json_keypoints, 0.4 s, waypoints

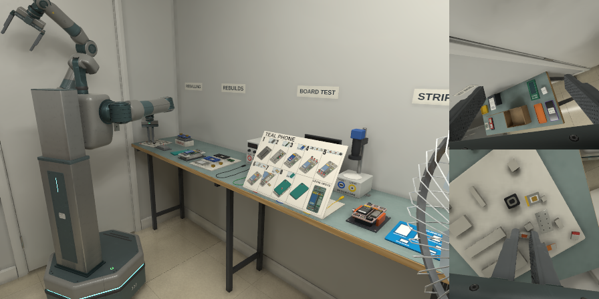R 685 27 842, 0 0 -100, -54 84 0, 17. L -22 337 1539, -19 64 -75, 64 -49 -59, 128. Base. Camera -1104 -1292 1345, 90 34 -26, 36 -93 0
{"right": {"points": [685.4, 27.0, 962.1, 695.3, 11.2, 842.1, 675.2, 42.6, 842.1]}, "left": {"points": [1.0, 260.1, 1628.2, 25.5, 300.1, 1495.2, -69.3, 373.3, 1582.1]}, "base": [0.0, 0.0, 0.000]}

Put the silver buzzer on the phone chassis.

{"right": {"points": [688.0, 26.7, 960.5, 701.6, 4.4, 840.5, 673.6, 48.5, 840.5]}, "left": {"points": [0.9, 260.0, 1628.2, 25.4, 300.0, 1495.2, -69.4, 373.2, 1582.2]}, "base": [0.0, 0.1, 0.000]}
